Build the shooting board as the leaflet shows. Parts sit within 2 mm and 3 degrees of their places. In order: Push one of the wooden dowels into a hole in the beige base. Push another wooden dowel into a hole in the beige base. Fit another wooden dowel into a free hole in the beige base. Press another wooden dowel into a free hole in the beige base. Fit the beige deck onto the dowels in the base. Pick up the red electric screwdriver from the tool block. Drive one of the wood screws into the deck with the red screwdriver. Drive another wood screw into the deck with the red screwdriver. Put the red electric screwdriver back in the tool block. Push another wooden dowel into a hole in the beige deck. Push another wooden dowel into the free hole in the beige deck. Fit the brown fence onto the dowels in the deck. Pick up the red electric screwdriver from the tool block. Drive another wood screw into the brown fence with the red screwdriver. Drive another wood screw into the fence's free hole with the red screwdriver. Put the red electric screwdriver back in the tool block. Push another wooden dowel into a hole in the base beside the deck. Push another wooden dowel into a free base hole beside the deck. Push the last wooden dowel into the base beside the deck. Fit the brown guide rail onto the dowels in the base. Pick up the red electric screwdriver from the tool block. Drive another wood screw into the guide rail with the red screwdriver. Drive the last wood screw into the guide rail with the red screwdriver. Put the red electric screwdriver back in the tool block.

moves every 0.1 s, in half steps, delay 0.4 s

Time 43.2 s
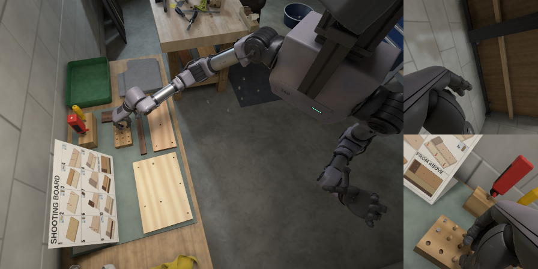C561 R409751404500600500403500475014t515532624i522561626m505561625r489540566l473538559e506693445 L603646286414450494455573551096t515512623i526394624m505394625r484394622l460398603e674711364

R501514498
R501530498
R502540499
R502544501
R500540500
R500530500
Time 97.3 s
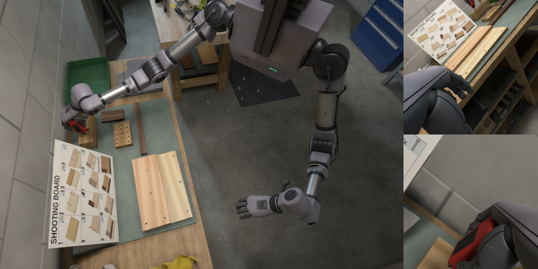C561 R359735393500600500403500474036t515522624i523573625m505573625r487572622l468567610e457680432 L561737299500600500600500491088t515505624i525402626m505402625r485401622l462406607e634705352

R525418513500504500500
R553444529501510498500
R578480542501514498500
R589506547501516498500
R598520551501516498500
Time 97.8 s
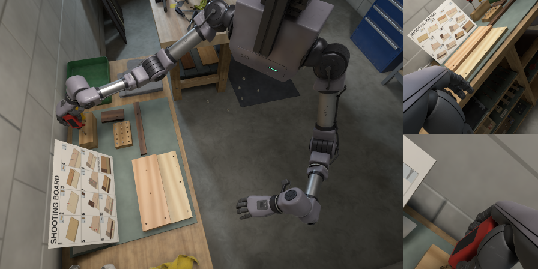C561 R359721393500600500403499474036t516522624i523573625m505573625r487571622l468567610e456681436 L561737299500600500600500491088t515505624i525402626m505402625r485401622l462406607e634705352

R595520552499516497500
R593520551499516497500
R590520550501516498500
R576516542501514498500
R561512535501512498500
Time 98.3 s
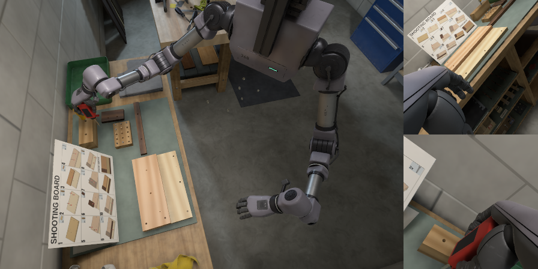C561 R379716403499600500401499486036t516522624i523573625m505573625r487571622l468567610e463693459 L561737299500600501600500490088t515505624i525402626m505402625r485401622l462406607e634705352

R543508525501508498500
R528506516
R514502508500502500500
R504500502
hold
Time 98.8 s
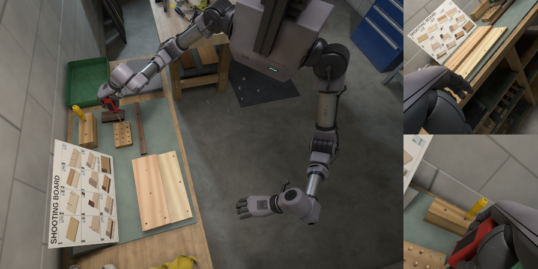C561 R401721415500600500400500499036t516522624i523573625m505573625r487571622l468567610e470695482 L561737299500600501600500490088t515505624i525402626m505402625r485401622l462406607e634705352

R498498499
hold
hold
R498514499
R498528499
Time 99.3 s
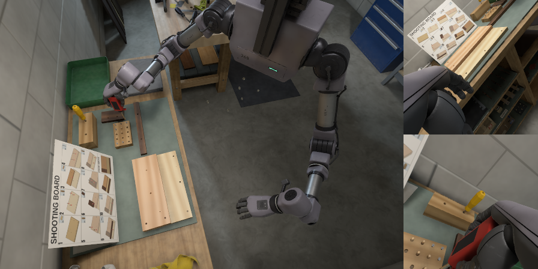C561 R405722417500600500400500502036t516522624i523573625m505573625r487571622l468567610e472695486 L561737299500600500600500491088t515505624i525402626m505402625r485401622l462406607e634705352

R501528498
R500514500
R500508500t502534488m500486496r500494498
R502506501
R502508501
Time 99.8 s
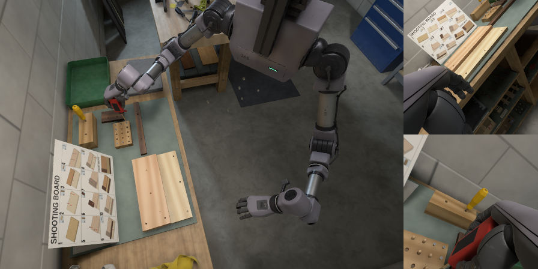C561 R405726417500600500400500502036t516522624i523573625m505573625r487571622l468567610e473697485 L561737299500600500600500491088t515505624i525402626m505402625r485401622l462406607e634705352

R504510502
R506510502
hold
hold
hold
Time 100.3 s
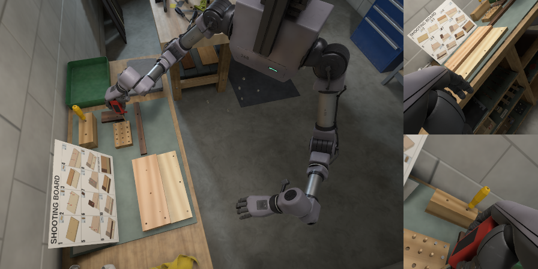C561 R405728417499600500400499501036t515522624i523573625m505573625r487571621l468567610e475698484 L561737299500600500600500490088t515505624i525402626m505402625r485401622l462406607e634704352

hold
hold
hold
hold
hold
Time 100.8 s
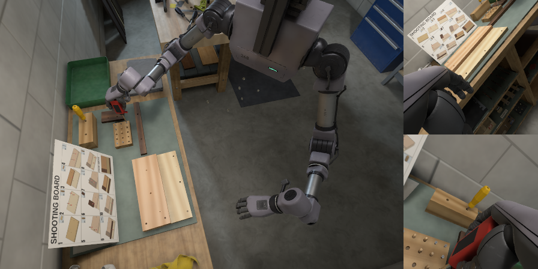C561 R405728417499600500400499501036t515522624i523573625m505573625r487571621l468567610e476699484 L561737299500600500600500491088t515505624i525402626m505402625r485401622l462406607e634705352

hold
hold
hold
hold
hold
